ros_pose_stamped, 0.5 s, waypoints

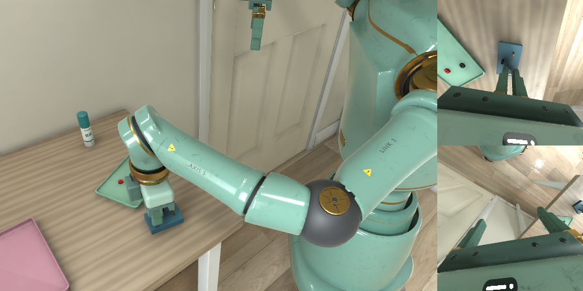R 436 -19 1046, 0 0 -100, 0 100 0, 110. L 608 353 816, 1 0 -100, -48 88 -1, 10. Camera 476 762 1366, 3 -76 -65, -100 -8 4
right_pose: {position: {x: 0.4360, y: -0.0190, z: 1.0461}, orientation: {x: 0.000, y: -1.000, z: 0.000, w: 0.001}}
right_gripper: {position: 0.1100}
left_pose: {position: {x: 0.6083, y: 0.3531, z: 0.8160}, orientation: {x: -0.247, y: 0.969, z: -0.002, w: 0.006}}
left_gripper: {position: 0.0103}

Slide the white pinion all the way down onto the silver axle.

right_pose: {position: {x: 0.4365, y: -0.0189, z: 1.0459}, orientation: {x: 0.000, y: -1.000, z: 0.000, w: 0.001}}
left_pose: {position: {x: 0.6083, y: 0.3531, z: 0.8100}, orientation: {x: -0.247, y: 0.969, z: -0.003, w: 0.006}}
left_gripper: {position: 0.0000}
